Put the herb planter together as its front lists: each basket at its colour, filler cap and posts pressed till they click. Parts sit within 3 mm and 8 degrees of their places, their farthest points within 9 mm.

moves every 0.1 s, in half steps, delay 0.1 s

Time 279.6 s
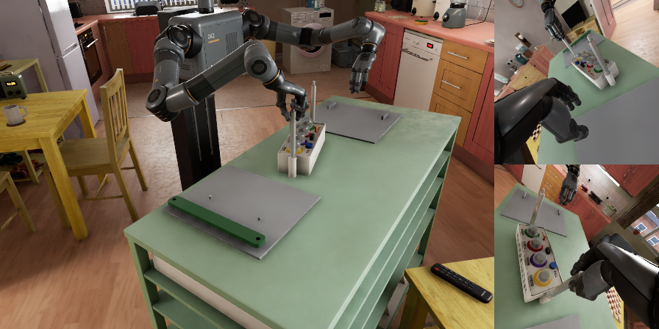C530 R531609508504600501594496534009t517536623i525561624m506562624r486543556e431598522 L607617599500600499549501587043t516483624i526424625m506424624r487460566e569585687

R500504500
hold
hold
hold
R498504499
R498510499
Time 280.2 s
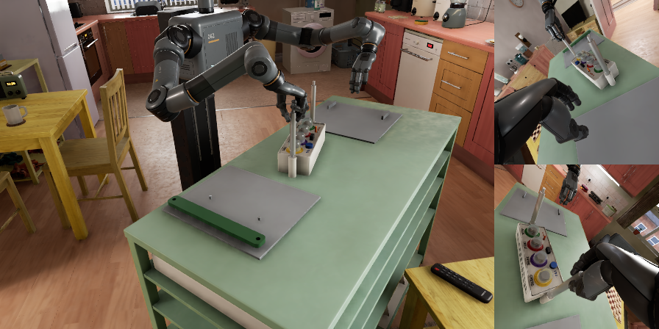C530 R531610508504600501594496534009t517536623i525561624m506562624r486543556e430598522 L607617599500600499549501587043t516483624i526424625m506424624r487460566e569585687

R500512500
R500510500t502516494i499491497m500491496
R499506502t501506498i500497499m500497499
R499502502t500499500i500501500m500501500
Rt500499500i500501500
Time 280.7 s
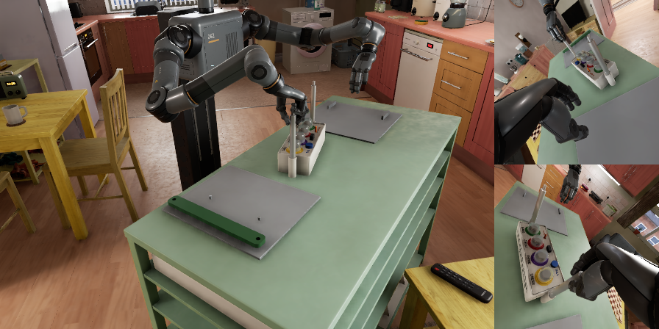C530 R531612508504600501594496534012t517534623i525562625m506564624r486543556e430599523 L607617599500600499549501587043t516483624i526424625m506424624r487460566e569585687

Rt500499500i500502500m500502500
Rt500498500i500502500m500502500
Rt500496500i500504500m500504500
hold
Rt500496500i500502500m500501500r500499503
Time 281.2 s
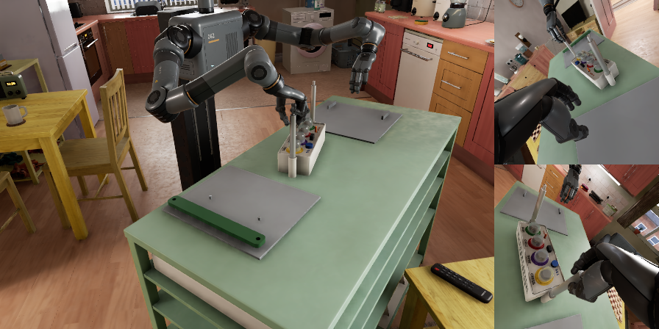C530 R531612508504600501594496534019t517531623i525566625m506567624r486543556e430599523 L607617599500600499549501587043t516483624i526424625m506424624r487460566e569585687

Rt500497500r500498506
Rt500497501r500498507
Rr500499506
Rr500499504
Rt500499500r500500503
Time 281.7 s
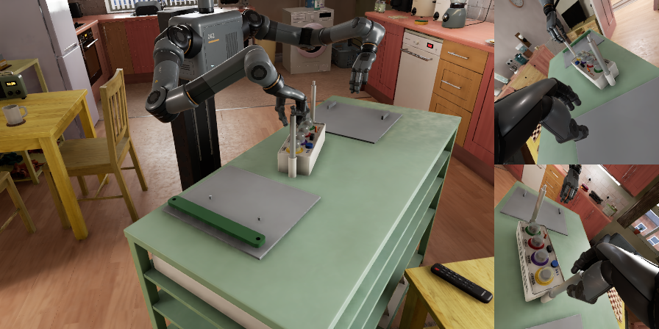C530 R531612508504600501594496534023t517527624i525567625m506567624r487540566e430599523 L607617599500600499549501587043t516483624i526424625m506424624r487460566e569585687

Rr500500502
R500498500
R500492500
R500484500
R500468500
R498452499
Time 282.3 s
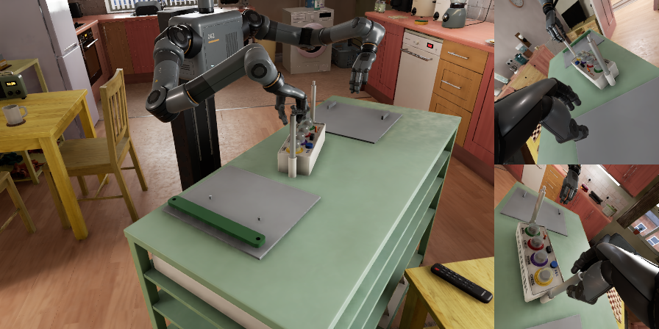C530 R531608508504600501594496534024t517526624i525567625m506567624r487540567e431598522 L607617599500600499549501587043t516483624i526424625m506424624r487460566e569585687

R500440500
R502438501501500498500
R505450506506498489500
R509468512510496477500
R514484515512494471500
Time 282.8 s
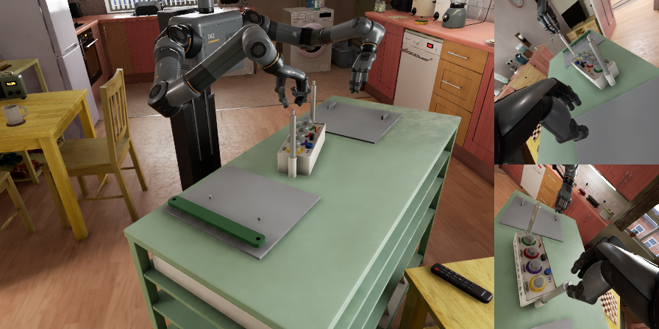C530 R532595509510599504593490535024t517526624i525567625m506567624r487540567e433595521 L607617599500600499549501587043t516483624i526424625m506424624r487460566e569585687

R514490515513494470500
R514492515512494471500
R512492514510494473500
R512494514510494477500
R510496510508496483500
